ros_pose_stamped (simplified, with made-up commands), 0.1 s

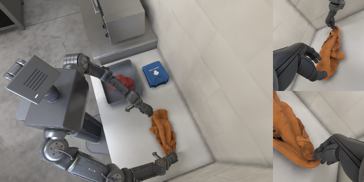R 630 -198 53, 8 5 -100, 84 53 9, 0, tips 14 38 105, 19 45 106, 3 41 106, -11 38 102, -23 40 92. L 449 56 166, 8 -4 -100, -90 43 -8, 32, tips 13 -17 105, 17 -61 105, 3 -61 106, -11 -62 102, -23 -63 92. Base. Camera 450 -215 1208, -7 39 -92, 100 6 -5
right_pose: {position: {x: 0.6302, y: -0.1984, z: 0.0527}, orientation: {x: 0.482, y: 0.875, z: 0.039, w: 0.024}}
right_gripper: {position: 0.0000}
right_thumb: {thumb_x: 0.0139, thumb_y: 0.0377, thumb_z: 0.1050}
right_index: {index_x: 0.0191, index_y: 0.0445, index_z: 0.1063}
right_middle: {middle_x: 0.0028, middle_y: 0.0414, middle_z: 0.1057}
right_ring: {ring_x: -0.0106, ring_y: 0.0382, ring_z: 0.1025}
right_little: {little_x: -0.0227, little_y: 0.0402, little_z: 0.0921}
left_pose: {position: {x: 0.4486, y: 0.0559, z: 0.1664}, orientation: {x: -0.530, y: 0.847, z: -0.036, w: 0.022}}
left_gripper: {position: 0.0316}
left_thumb: {thumb_x: 0.0129, thumb_y: -0.0169, thumb_z: 0.1045}
left_index: {index_x: 0.0175, index_y: -0.0611, index_z: 0.1051}
left_middle: {middle_x: 0.0035, middle_y: -0.0612, middle_z: 0.1056}
left_ring: {ring_x: -0.0110, ring_y: -0.0616, ring_z: 0.1017}
left_little: {little_x: -0.0230, little_y: -0.0634, little_z: 0.0919}
base: {forward: 0.0000, left: 0.0000, turn_left: 0.000}

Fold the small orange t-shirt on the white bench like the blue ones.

right_pose: {position: {x: 0.6303, y: -0.1973, z: 0.0542}, orientation: {x: 0.483, y: 0.875, z: 0.038, w: 0.024}}
right_thumb: {thumb_x: 0.0222, thumb_y: 0.0866, thumb_z: 0.0661}
right_index: {index_x: 0.0140, index_y: 0.0136, index_z: 0.0882}
right_middle: {middle_x: 0.0051, middle_y: 0.0266, middle_z: 0.0956}
right_ring: {ring_x: -0.0106, ring_y: 0.0381, ring_z: 0.1024}
right_little: {little_x: -0.0228, little_y: 0.0402, little_z: 0.0921}
left_pose: {position: {x: 0.4481, y: 0.0572, z: 0.1657}, orientation: {x: -0.530, y: 0.847, z: -0.036, w: 0.022}}
left_gripper: {position: 0.0315}
left_thumb: {thumb_x: 0.0130, thumb_y: -0.0174, thumb_z: 0.1046}
left_index: {index_x: 0.0174, index_y: -0.0607, index_z: 0.1050}
left_middle: {middle_x: 0.0035, middle_y: -0.0608, middle_z: 0.1057}
left_ring: {ring_x: -0.0109, ring_y: -0.0616, ring_z: 0.1016}
left_little: {little_x: -0.0233, little_y: -0.0633, little_z: 0.0919}
base: {forward: 0.0000, left: -0.0001, turn_left: 0.000}
